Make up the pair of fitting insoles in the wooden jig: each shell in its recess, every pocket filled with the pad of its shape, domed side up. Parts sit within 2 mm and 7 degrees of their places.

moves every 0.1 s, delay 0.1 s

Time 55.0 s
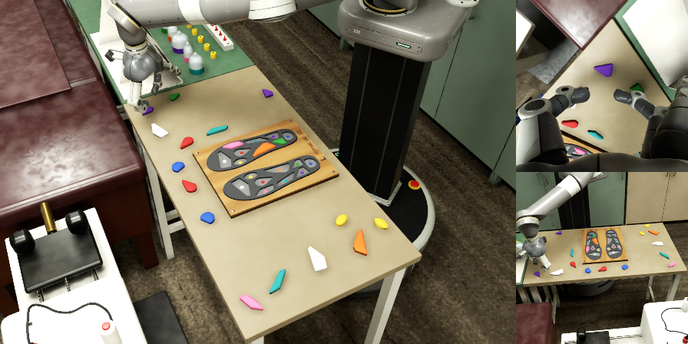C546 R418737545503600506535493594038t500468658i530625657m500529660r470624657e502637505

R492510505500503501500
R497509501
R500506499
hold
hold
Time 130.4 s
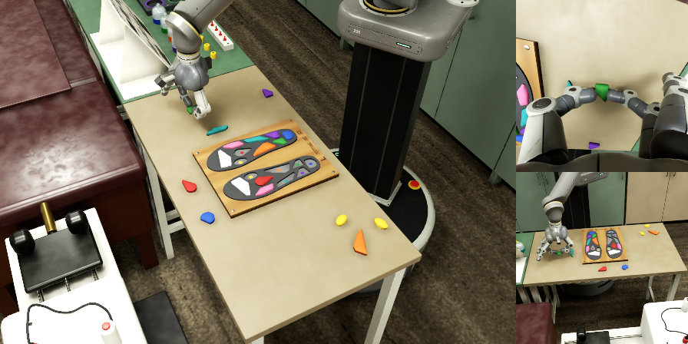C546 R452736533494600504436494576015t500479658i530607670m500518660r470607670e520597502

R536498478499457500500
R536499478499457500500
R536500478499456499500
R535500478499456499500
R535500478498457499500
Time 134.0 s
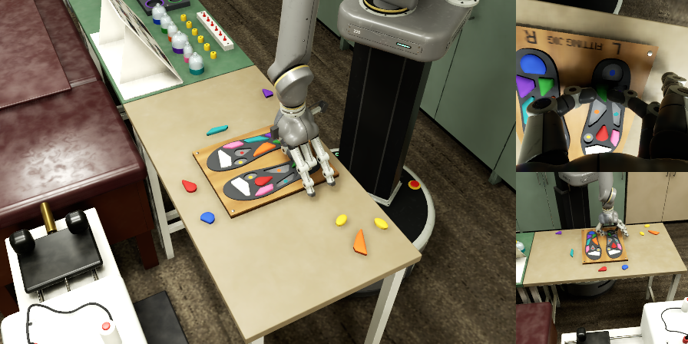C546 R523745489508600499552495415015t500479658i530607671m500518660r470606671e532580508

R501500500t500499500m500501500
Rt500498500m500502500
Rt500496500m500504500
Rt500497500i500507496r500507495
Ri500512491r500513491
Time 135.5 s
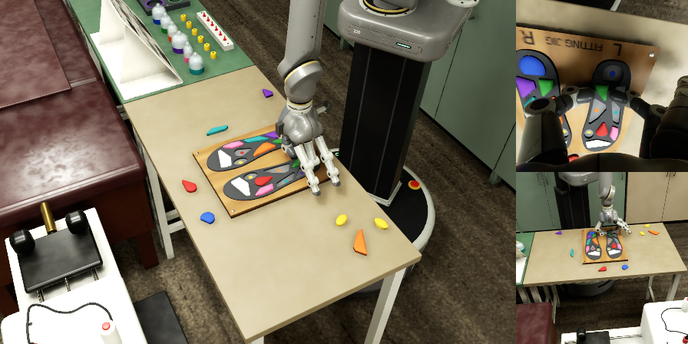C546 R523744489502600496552495415022t500476658i530624657m500521660r470624657e534578508

R509481483500496499500
R515487472500494499500
R519493463499492499500
R523497456499490499500
R525499452499489499500e523507476
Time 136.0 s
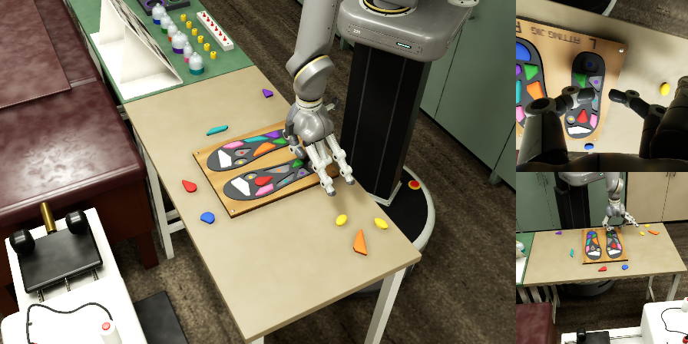C546 R528735479503600495559494419021t500477658i530624657m500521660r470625657e544573507

R526500451499489499500e522509476
R526501451499489499500
R522504457499491499500
R518506464498492499500
R514509474498494499500
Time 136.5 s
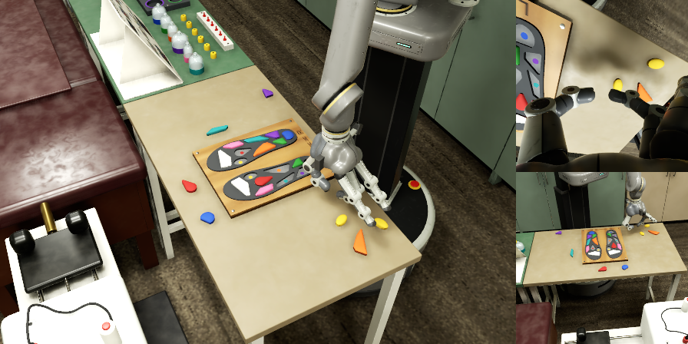C546 R543736451506600495575492434021t500477658i530624657m500521660r470625657e555578494

R509511483499496499500
R505510492
R501508498
R499505500
R499503500
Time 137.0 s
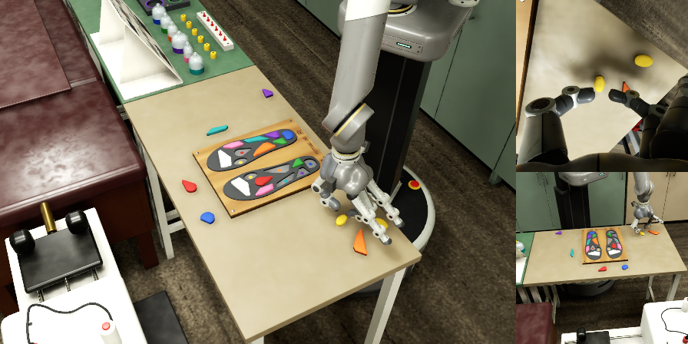C546 R548741443508600495579491439021t500477658i530624657m500521660r470625657e555584489

R500501500
hold
hold
hold
R500506500
R500513500
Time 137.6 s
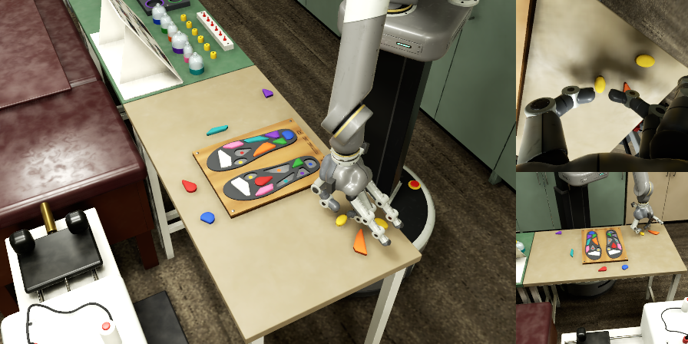C546 R548742443508600494579490439021t500477658i530624657m500521660r470625657e555584489

R500514500500501501500
R500511500
R500507500
R499504501
hold
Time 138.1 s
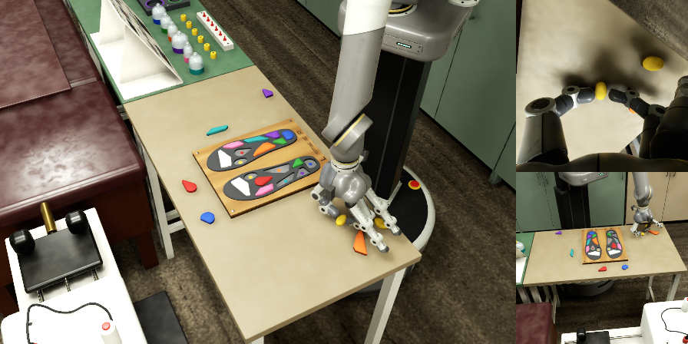C546 R548748443507600494578491438021t500477658i530624657m500521660r470625657e554589485

hold
hold
Rt500505500m500495500
hold
Rm500495500
Rt500504500m500495500
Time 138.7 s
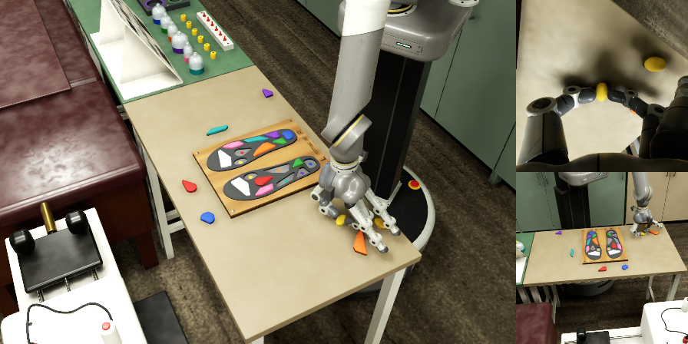C546 R547748443507600494578491438015t500479658i530624657m500518660r470625657e554589485

Rt500500499i500499501m500497498r500499501
Ri500495504r500497503
Ri500493506r500495504
Ri500492506r500495504
R500500500i500494505m500498499
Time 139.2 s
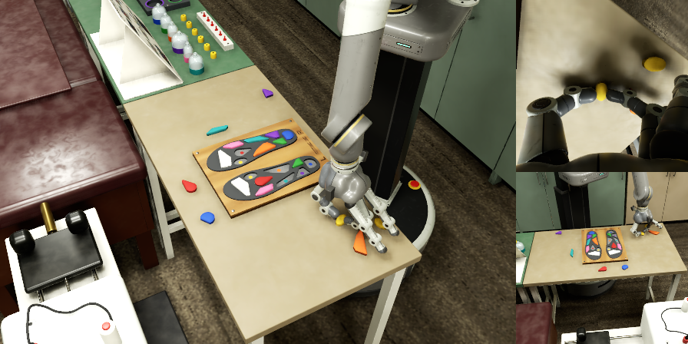C546 R547748443507600494578491438014t500479658i530619661m500517660r470621660e554589485

Ri500495503r500495504
Rt500502499i500497502r500494504
R500495500i500496502m500497499r500494504
R500488500t500503499i500496503m500496499r500494504
R496482503i500495504r500494504
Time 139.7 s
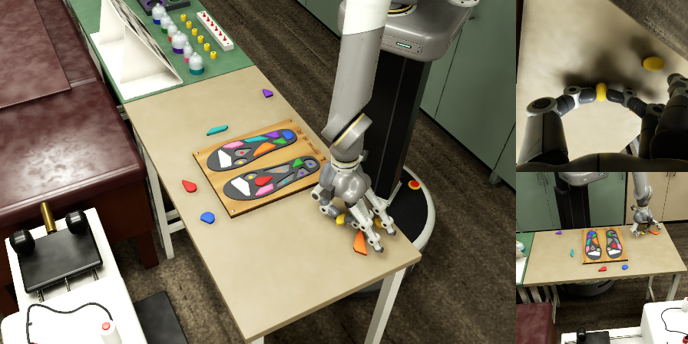C546 R547747443507600494578491438014t500479658i530612666m500517660r470613666e554588486

R488479507500502499500i500496503r500494504
R477481514501505499500i500496503r500495503
R468484520502508499500i500497502
R461488524502509498500m500495498r500498501
R455492528502510498500e477495518
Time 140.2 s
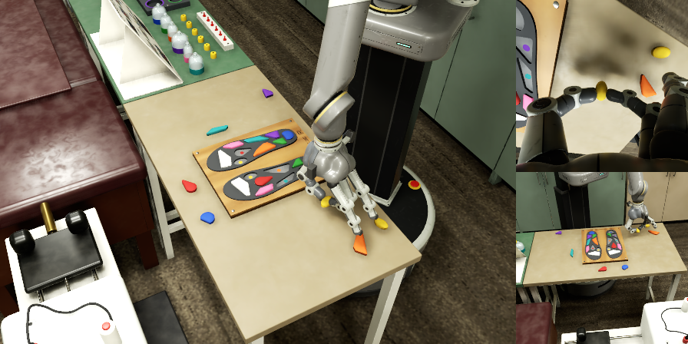C546 R536737450508600495572491432014t500479658i530607670m500517661r470606670e550581494

R452495530502511498500e477498516
R453498530502511498500
R453500530503511498500
R452501531503511498500
R455501528502510498500
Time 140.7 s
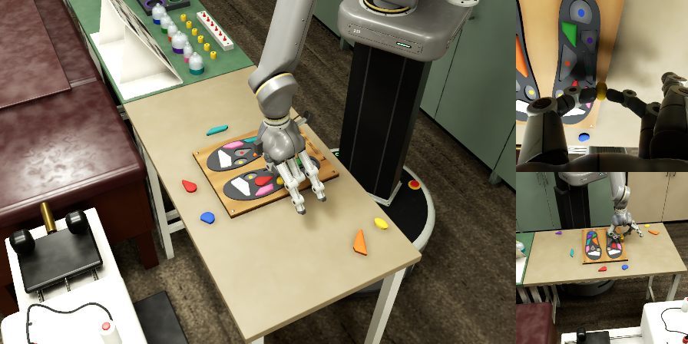C546 R510735466511599497556491418014t500479658i530606671m500517661r470606670e536580503

R462502524501509498500
R471505519501507499500
R479509513501505500500
R488511507
R495511503500501500500
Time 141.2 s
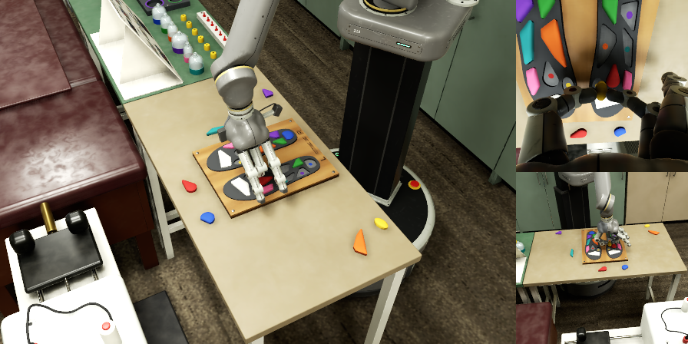C546 R493738477513599497544492411014t500479658i530606671m500517661r470606670e525584509

R499509501
R500506500
R500504500
hold
hold
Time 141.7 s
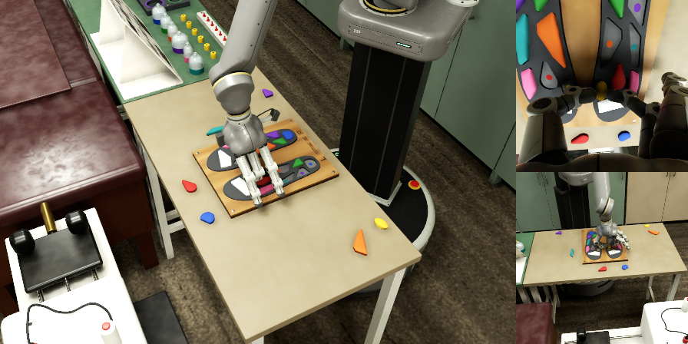C546 R492742477513599497544492411014t500479658i530606671m500517661r470606670e522587509

R500500500
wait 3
R500503500497500498500
R500505500495500497500
R500505500496500498500
R500503500
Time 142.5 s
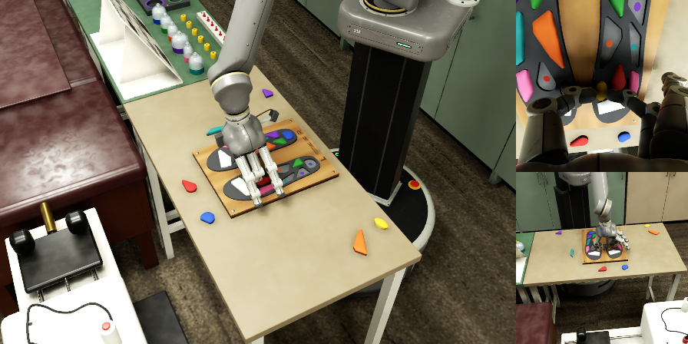C546 R492743477516599494544487411014t500479658i530606671m500517661r470606670e519588512

R500502499
R498501499499500501500
R499501500497500505500
R501501501496500509500t500502499i500499500m500497498
R501501501497500507500t500501500m500499500
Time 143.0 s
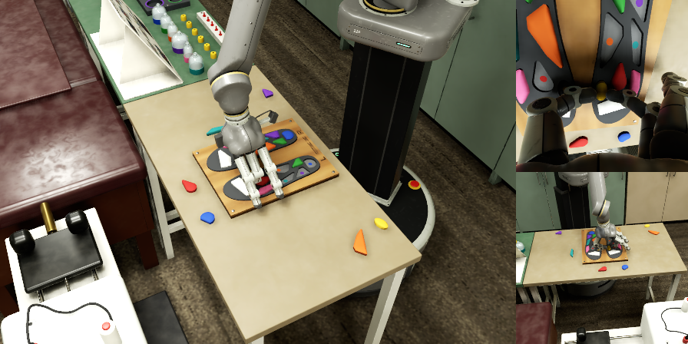C546 R492744477513599490544486411014t500479658i530606671m500516661r470606670e517588513

R501500500t500499500i500501500m500501500
Rt500498500i500501500m500502500
Rt500496500m500504500
Rt500498500i500504497m500504500r500505497
Ri500511492r500512492
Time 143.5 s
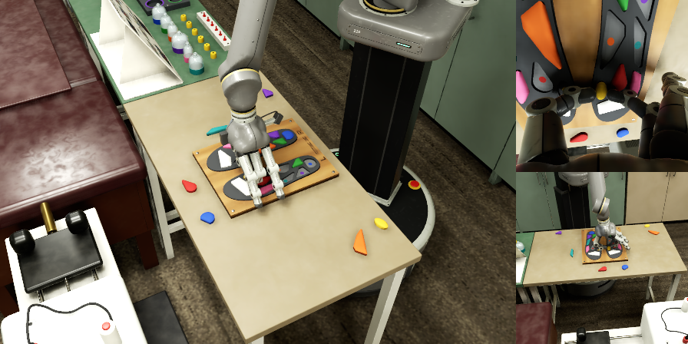C546 R492745477507599488545486412017t500478658i530607671m500518661r470606670e518587514

Ri500513490r500513491
Ri500513490m500501499r500512491
Rm500500499r500509493
Ri500505496
Ri500503498
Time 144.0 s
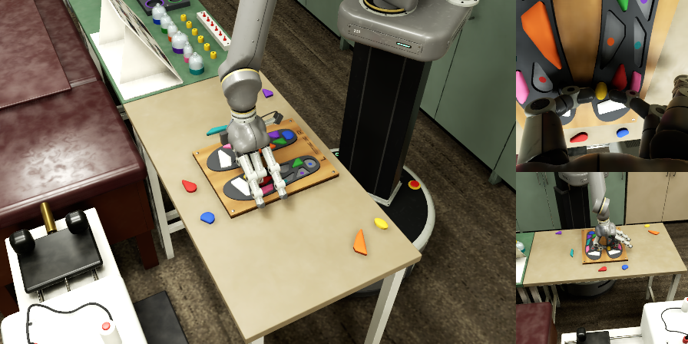C546 R492745477507599488545486412021t500477658i530622659m500521660r470621660e518587514

hold
R500499500t500496500m500504500
R500492500t500494500m500507500
R499485499t500494500m500506500e510489501
R494481493500500501500e514489496
R488481483501499501500e513494491
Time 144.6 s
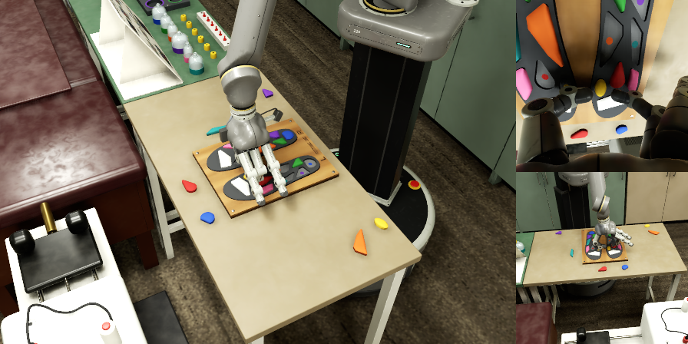C546 R492741477507599488545486412030t500472658i530625657m500526660r470624657e520584515

R480486473502499501500e509504484
R474493465503499501500e505514478
R469498459503498501500e502523473
R467500457503498501500
R470503460502499502500
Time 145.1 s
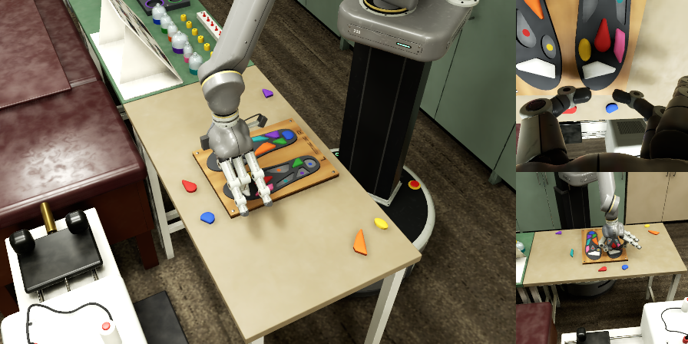C546 R482735464505599491547489412033t500471658i530625657m500527660r470624657e524588505

R475506466502499502500
R481509476
R488511484500499501500
R494511493
R498509498
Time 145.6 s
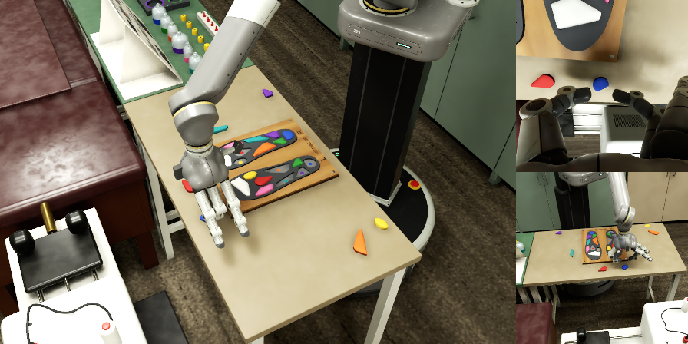C546 R468739445504600495549494413033t500471658i530625657m500527660r470624657e522604495

R500506500
hold
hold
hold
R500507501
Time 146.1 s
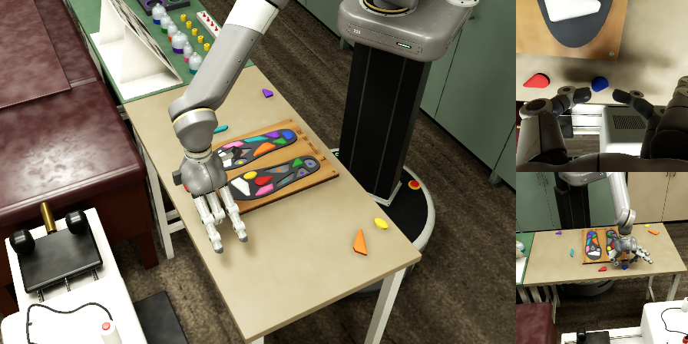C546 R467741444503600495549494413033t500471658i530625657m500527660r470624657e521606495

R500514501
R500515500
R500511500500500501500
R500507500
R501504500
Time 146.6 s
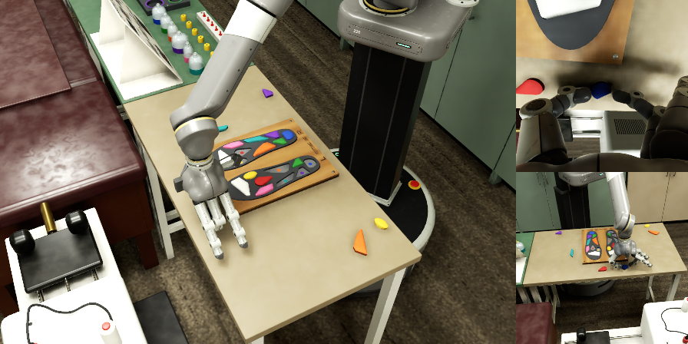C546 R467748445503600495549494413033t500471658i530625657m500527660r470624657e520610494

hold
R500500500
Rt500506500m500496500
Rt500507500m500495500
Rm500495500
Rm500495500
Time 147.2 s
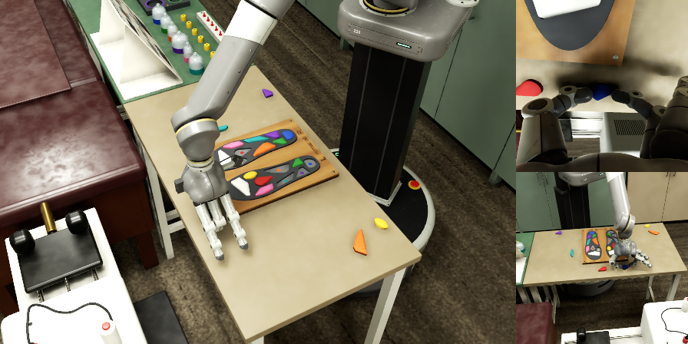C546 R467748445503600495549494413027t500474658i530625657m500525660r470624657e520610494

Rt500499499i500499501m500497498r500499501
Ri500496503r500495504
Ri500495504r500493505
Rt500500499i500496504m500498499r500493505
Rt500502500i500493505r500494505
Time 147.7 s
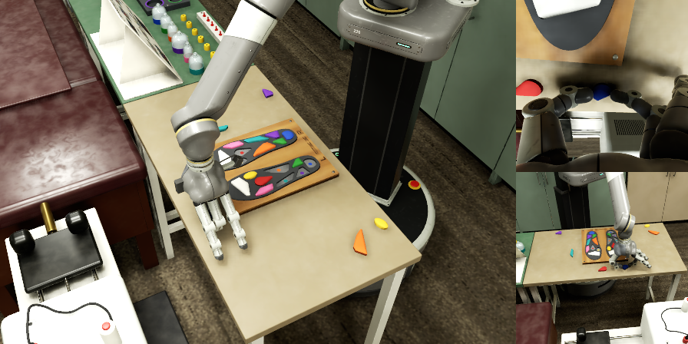C546 R467748445503600495549494413027t500473658i530620661m500524660r470619662e520610494

hold
Rr500497503
R500499500t500502499i500497502m500497499r500497502
R500492500i500496503m500496499r500497502
R502484501i500495504r500497502
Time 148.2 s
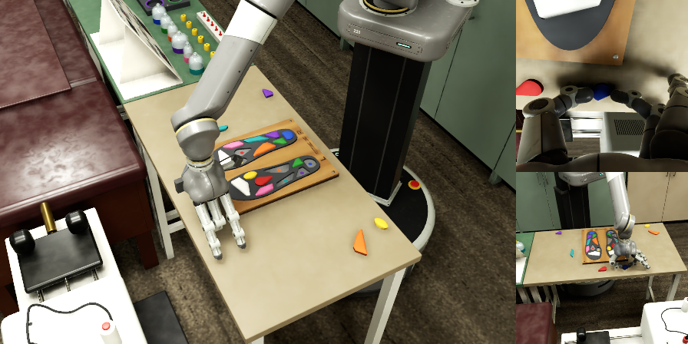C546 R467748445503600495549494413026t500474658i530614665m500524660r470614666e520610494

R508480505500502499500i500494504r500495503
R517480511501504499500t500503499
R527482518501507499500i500496502r500496503
R535485524501509498500r500497502
R542490528501511498500e522468506
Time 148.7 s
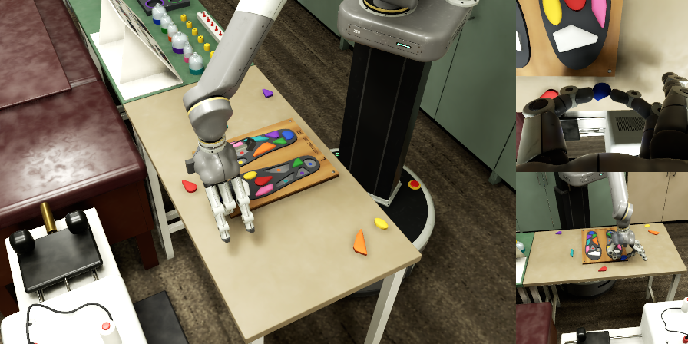C546 R474738449503600495544494410026t500474658i530607670m500524660r470608669e525598497

R545493530501512498500
R547497532502512498500
R547499533502512497500
R546500532501512497500
R547500532501512497500
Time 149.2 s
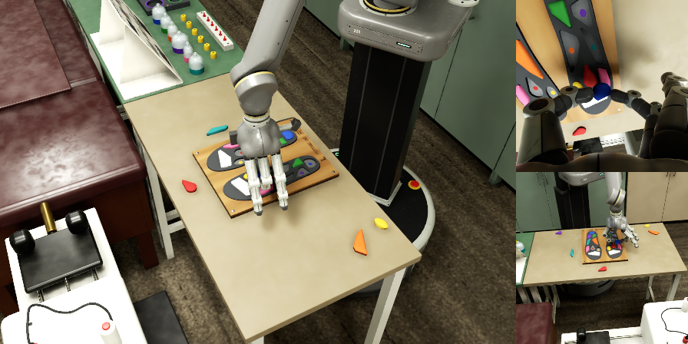C546 R499735466505600495522494403026t500474658i530605671m500524660r470606671e536582502

R547500532501512497500
R546500531501512497500
R541502528501510497500
R534504523500508498500
R525508517500506498500
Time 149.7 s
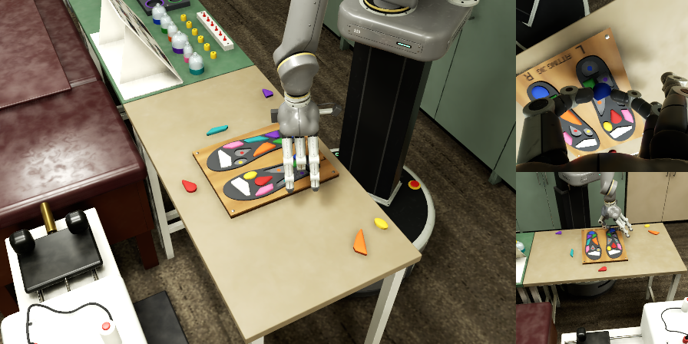C546 R526736485509599494498495400026t500474658i530606671m500524660r470606671e540573509

R516511512501504499500
R508511506501502499500
R503510501500501499500
R500507500
R499505500
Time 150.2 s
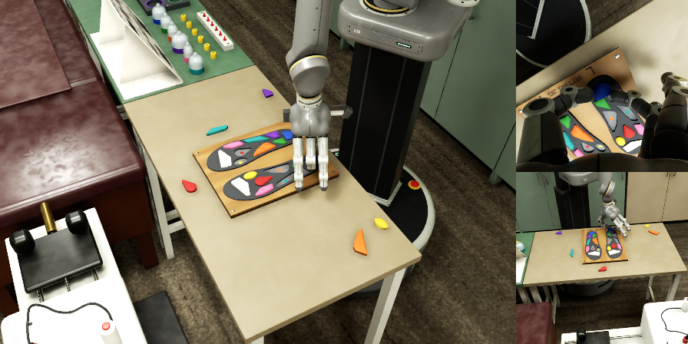C546 R532741489510599494492495400026t500474658i530606671m500524660r470606671e535575510

R500503500
hold
hold
R500500500
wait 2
R499503500
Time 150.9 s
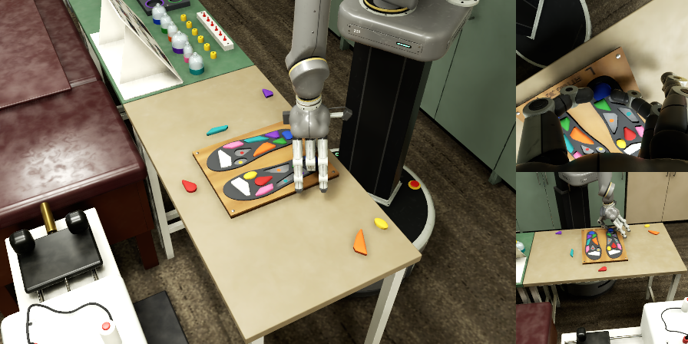C546 R532742489510599494492495400026t500474658i530606671m500524660r470606671e534576510

R498506500500501499500
R499505500
R499502500
R499501500
R499502500500500501500
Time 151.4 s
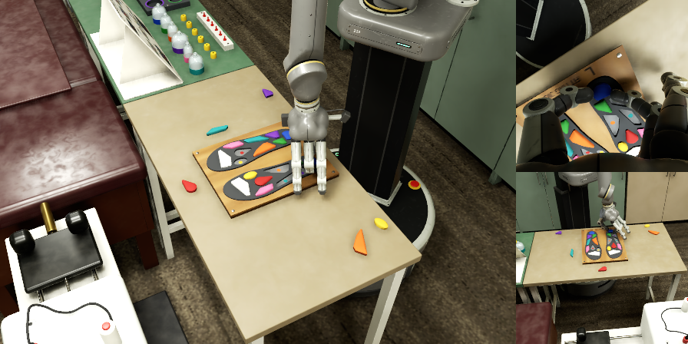C546 R531744489511599494491495401026t500474658i530606671m500524660r470606671e531578509

R500502500500500506500
R501502500501500510500t500502499
R501501500501500508500t500501500m500499500
Rt500499500m500501500
Rt500497500m500502500
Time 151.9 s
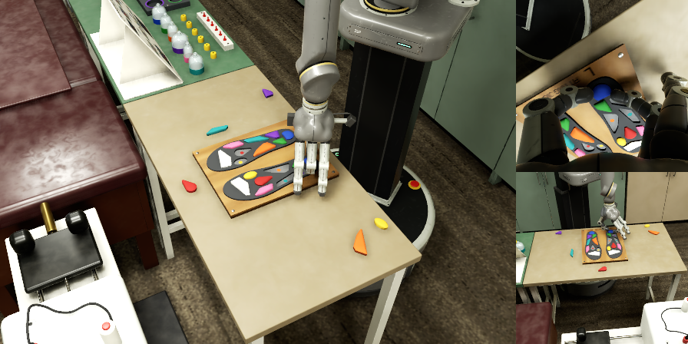C546 R531745489500600495492495400026t500474658i530606671m500524660r470606671e536578505

R500500500t500496500m500504500
hold
hold
Rt500498500
hold
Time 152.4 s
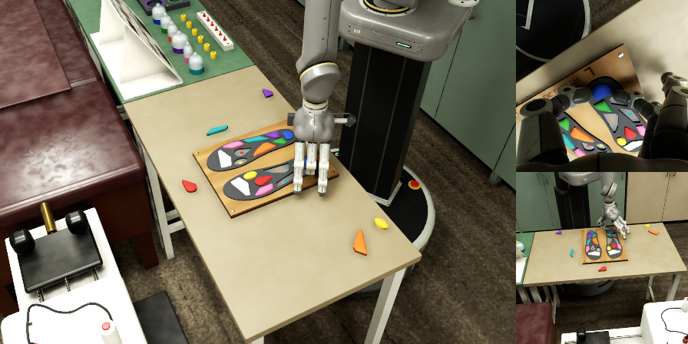C546 R531745489500600495492495400033t500471658i530606671m500528661r470606671e537578505

hold
Ri500509494r500509494
Rt500500501i500511493r500511493
Ri500511493r500511493
R500498500t500505500i500513490m500495499r500512490
R500492500
R501484499t500505500m500494500
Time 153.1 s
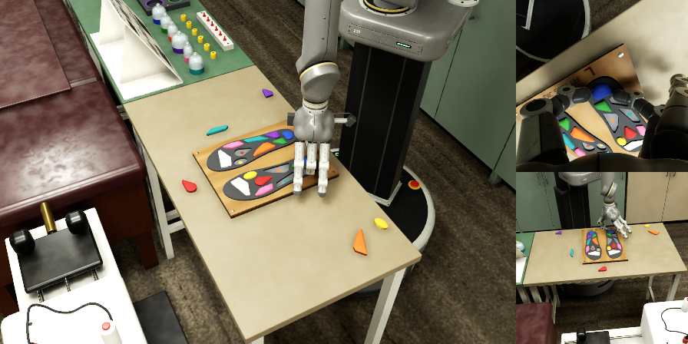C546 R531745489500600495492495400033t500470658i530618663m500527661r470618663e537578505

R506480493500503500500m500496500
R512481485500507500500t500503500
R520487475500511500500t500499499m500498499
R525494468500513500500t500503498i500496504m500493497r500503498
R530498462500516500500t500500499i500501500m500498499r500505495e547504477
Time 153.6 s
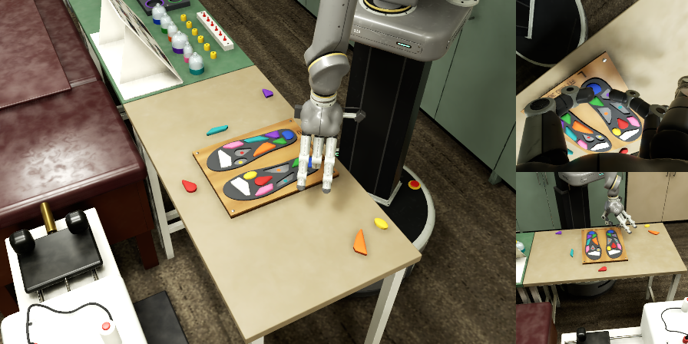C546 R535736485500600495484495401022t500475658i530624657m500521660r470619662e552571504

R533500459500518501500t500503499i500496503m500495498r500503497e548506478
R534500458500518501500t500501501i500501499m500503502r500504496e546508481
R534500457500517500500i500502498e544509484
R534500458500518500500i500503497m500504502e546512486
R533501459499518501500i500505496e548514487
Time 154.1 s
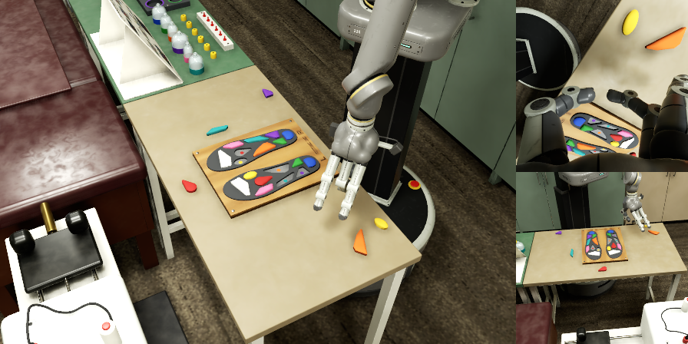C546 R552735463497600495454495411017t500477657i530620661m500518659r470623658e577574493

R530503463499516501500i500505496
R525506469500513500500i500505496
R517509477500509500500
R511511485499506500500
R505511493
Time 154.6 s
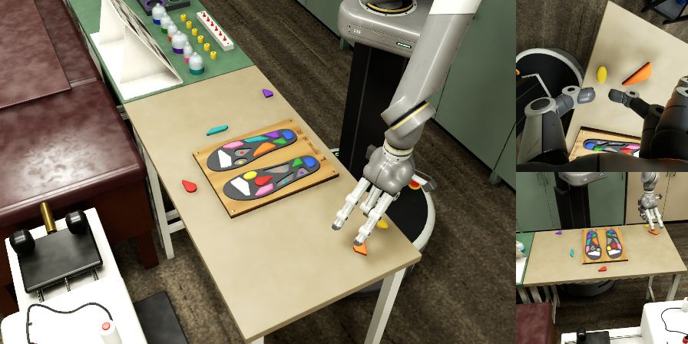C546 R568737443496600497430495429020t500477658i530625657m500521660r470624657e599583487

R501509498
R499505500
R500502500i500502498
hold
R500500501
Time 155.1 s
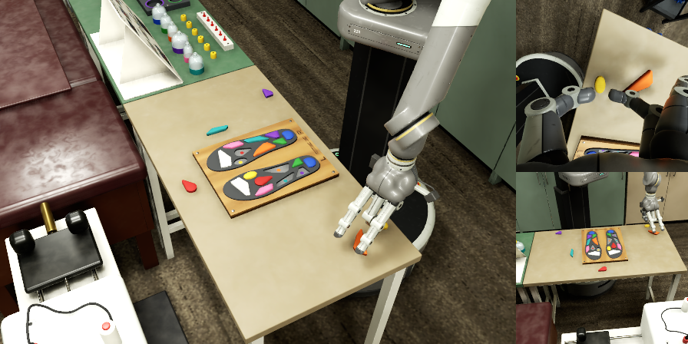C546 R570742440495600496427494432020t500477658i530623658m500521660r470624657e599587484

hold
hold
R500506500
R500512501
R499513501
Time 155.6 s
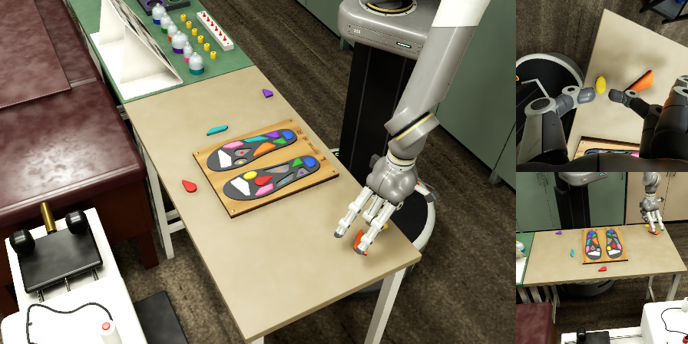C546 R571743440495600496427494432020t500477658i530623659m500521660r470624657e599587484

R500511500
R500507500
R499503500
R499501500
hold
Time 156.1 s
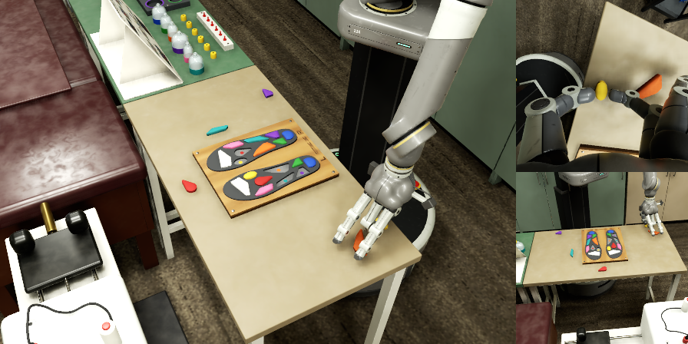C546 R570748440495600496427494432020t500477658i530623659m500521660r470624657e597591481

hold
Rt500505500i500502498m500495500
hold
Rt500505500m500495500
Rt500501500m500495500
Rt500500499i500501499m500497498r500498502
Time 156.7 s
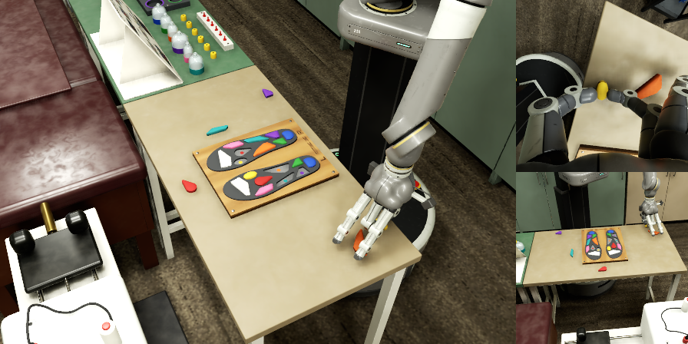C546 R570748440495600496427494432014t500480659i530622659m500518661r470624657e597591481

Ri500499500r500495504
Ri500498501r500494505
Ri500499501r500493506
hold
Ri500502498r500495504
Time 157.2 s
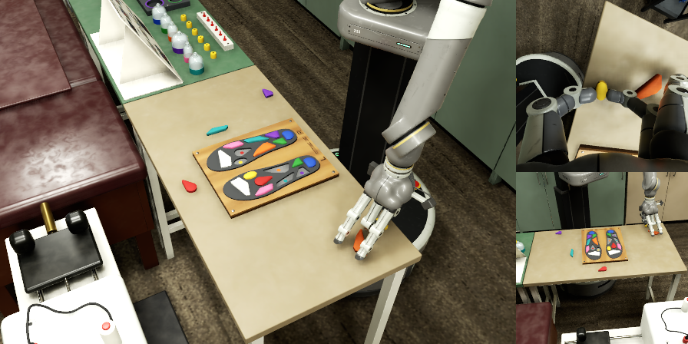C546 R570748440495600496427494432014t500479658i530616664m500517660r470618662e597591481

hold
R500496500t500502499i500499501m500497499r500496503
R500488500i500495504r500495503
R495481503500503500500t500503499i500493505r500494504
R487479508501509501500i500497502m500496499r500495503
